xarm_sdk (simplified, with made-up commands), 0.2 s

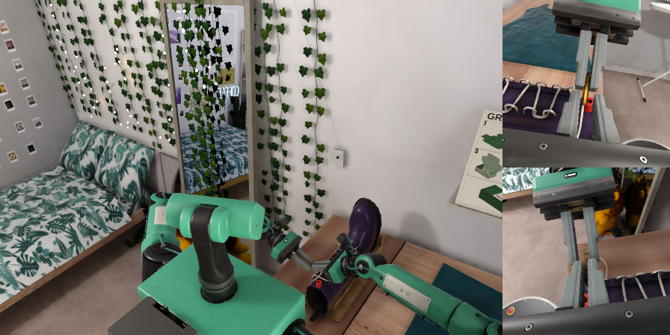R 482 17 961, 0 86 -51, 100 0 0, 6. L 481 48 952, 0 -94 -35, -100 1 -1, 16. Base. Camera -308 -469 1903, 63 58 -51, 63 -77 -10
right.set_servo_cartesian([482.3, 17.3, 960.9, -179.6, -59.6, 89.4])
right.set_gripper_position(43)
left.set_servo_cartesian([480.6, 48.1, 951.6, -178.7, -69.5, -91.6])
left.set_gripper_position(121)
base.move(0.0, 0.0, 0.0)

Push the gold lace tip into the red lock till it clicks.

right.set_servo_cartesian([482.5, 17.3, 960.9, -179.8, -59.6, 89.5])
right.set_gripper_position(0)
left.set_servo_cartesian([480.5, 48.4, 951.5, -178.7, -69.5, -91.6])
left.set_gripper_position(159)
base.move(0.1, 0.1, 0.0)
